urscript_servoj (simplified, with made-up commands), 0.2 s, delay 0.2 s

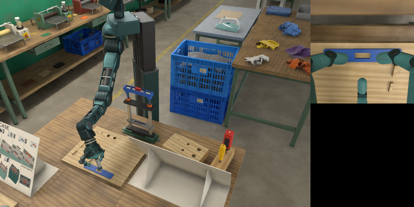R joints -55 43 56 29 -71 132, 370 498 70, 0 0 -100, 17 -99 0, 55, tips 0 -36 141, 31 18 142, -31 18 142. Torso joints 584. Base. Camera 423 1502 1166, -31 -75 -59, -92 39 -2
servoj([-0.9562, 0.7579, 0.9693, 0.5024, -1.2336, 2.3079])
rq_move(160)
set_thumb([0.000, -0.036, 0.141])
set_index([0.031, 0.018, 0.142])
set_middle([-0.031, 0.018, 0.142])
set_torso([0.584])
set_base([0.000, 0.000, 0.0000])

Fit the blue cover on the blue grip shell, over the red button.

servoj([-0.9530, 0.7682, 0.8082, 0.5359, -1.1038, 2.2234])
rq_move(159)
set_thumb([0.000, -0.035, 0.141])
set_base([0.000, 0.000, 0.0003])
